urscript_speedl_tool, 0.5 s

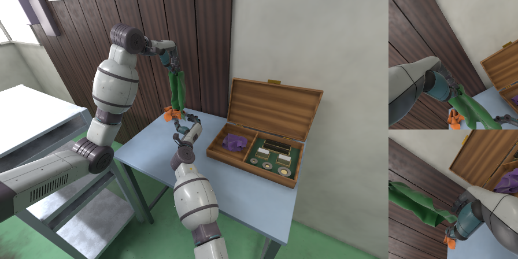R -94 522 755, -48 -1 88, 88 0 48, 49, tips 22 23 153, 30 93 155, 6 93 154. L -109 276 809, 21 93 32, -48 38 -79, 0, tips 21 -48 154, 30 -65 156, 5 -63 154. Base. Camera 1554, -5 61 79, 100 8 0

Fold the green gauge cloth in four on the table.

speedl(in_tool([-0.013, 0.005, 0.029, 0.00, 0.00, 0.00]), a=5) # right
rq_move(150) # right
set_thumb([0.000, 0.000, 0.000]) # right
set_index([0.000, 0.000, 0.000]) # right
set_middle([0.000, 0.000, 0.000]) # right
speedl(in_tool([0.000, 0.000, 0.000, 0.00, 0.00, 0.00]), a=5) # left
rq_move(255) # left
set_thumb([0.000, 0.000, 0.000]) # left
set_index([0.000, 0.000, 0.000]) # left
set_middle([0.000, 0.000, 0.000]) # left
set_base([0.000, 0.000, 0.000])
